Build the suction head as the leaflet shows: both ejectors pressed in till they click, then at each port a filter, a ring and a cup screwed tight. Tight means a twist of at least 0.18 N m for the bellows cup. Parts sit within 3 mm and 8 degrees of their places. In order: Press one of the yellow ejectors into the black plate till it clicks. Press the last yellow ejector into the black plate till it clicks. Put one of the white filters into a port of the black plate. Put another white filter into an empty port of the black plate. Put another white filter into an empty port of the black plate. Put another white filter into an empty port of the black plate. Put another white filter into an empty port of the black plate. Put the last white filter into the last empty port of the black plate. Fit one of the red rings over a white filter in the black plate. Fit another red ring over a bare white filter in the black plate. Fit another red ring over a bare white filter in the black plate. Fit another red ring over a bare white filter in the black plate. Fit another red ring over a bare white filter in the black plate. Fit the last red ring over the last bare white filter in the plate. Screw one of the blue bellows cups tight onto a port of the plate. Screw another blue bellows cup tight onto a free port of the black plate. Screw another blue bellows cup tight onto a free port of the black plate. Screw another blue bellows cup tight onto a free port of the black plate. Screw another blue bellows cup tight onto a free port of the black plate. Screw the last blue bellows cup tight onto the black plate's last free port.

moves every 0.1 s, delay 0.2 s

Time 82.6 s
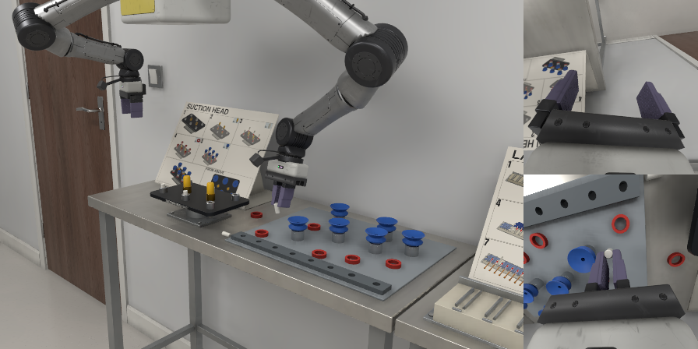C515 R511610561480596479429500570010e555515517 L389573688500600500450500586094e339502628

R506522513493501506500
R504526510
R502523505
R501516500
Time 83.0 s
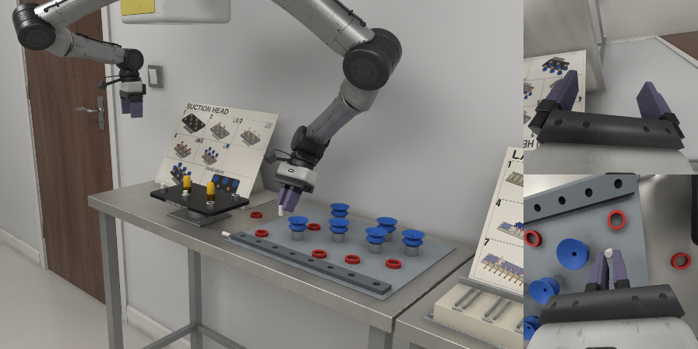C515 R513615566465587465429500570010e555518528 L389573688500600500450500586094e339502628

R500509499
R501504500
hold
hold
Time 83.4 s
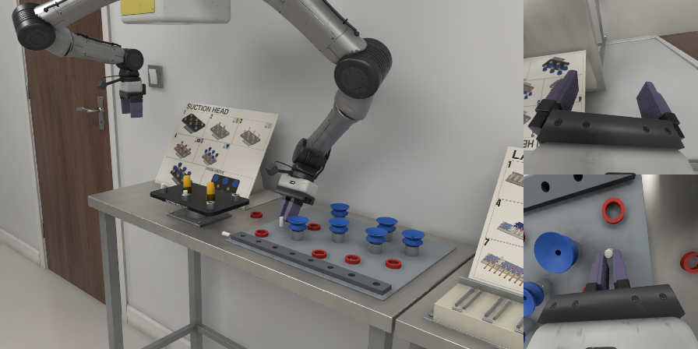C515 R514622567465587465429500570010e552523531 L389573688500600500450500586094e339502628

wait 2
R500502500
R500504500
R500505500
R500505500500500500518
